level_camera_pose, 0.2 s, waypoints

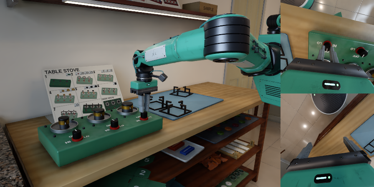R 775 86 1220, 1 100 0, -100 0 -8, 110. L 17 271 811, 0 100 -1, -76 -1 -65, 18. Base. Camera 381, 0 24 97, 100 0 0
R694521555501600500400500492110 L504568453500600499424499435018 B500500500

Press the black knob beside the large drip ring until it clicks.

R694521555500600500400500492110 L504570453500600499423499436008
